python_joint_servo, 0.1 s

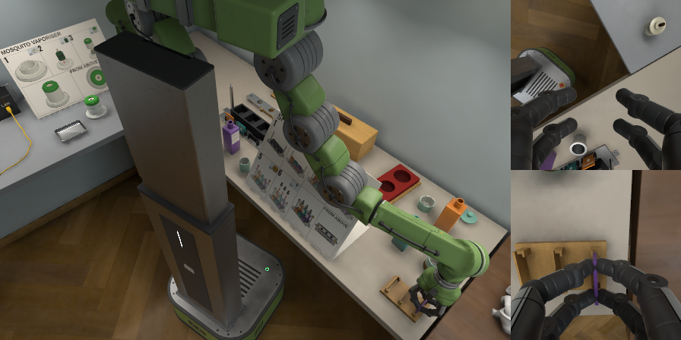R joints 94 27 0 65 143 112 154, 46 -688 57, 0 0 -100, -26 -96 0, 0, tips 18 -7 146, 18 6 146, -18 7 146, -18 -6 145. L joints 72 -46 85 78 111 158 -99, 174 481 244, 0 0 -100, 75 67 0, 39, tips 18 28 147, 18 -28 147, -18 -28 147, -18 27 147. Torso joints 831. Base. Camera -528 -538 1039, 54 38 -75, 57 -82 -1
right.servo_j([1.640, 0.468, 0.008, 1.129, 2.498, 1.963, 2.696])
right.gripper.move(0.000)
right.move_thumb(0.018, -0.007, 0.146)
right.move_index(0.018, 0.006, 0.146)
right.move_middle(-0.018, 0.007, 0.146)
right.move_ring(-0.018, -0.006, 0.145)
left.servo_j([1.251, -0.811, 1.482, 1.359, 1.941, 2.757, -1.722])
left.gripper.move(0.039)
left.move_thumb(0.018, 0.028, 0.147)
left.move_index(0.018, -0.028, 0.147)
left.move_middle(-0.018, -0.028, 0.147)
left.move_ring(-0.018, 0.027, 0.147)
torso.move(0.831)
base.move(0.000, 0.000, 0.000)

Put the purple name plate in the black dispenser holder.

right.servo_j([1.641, 0.462, 0.020, 1.142, 2.485, 1.989, 2.681])
right.move_thumb(0.018, 0.021, 0.127)
right.move_index(0.018, -0.035, 0.115)
right.move_middle(-0.018, -0.033, 0.116)
right.move_ring(-0.018, 0.033, 0.115)
left.gripper.move(0.040)
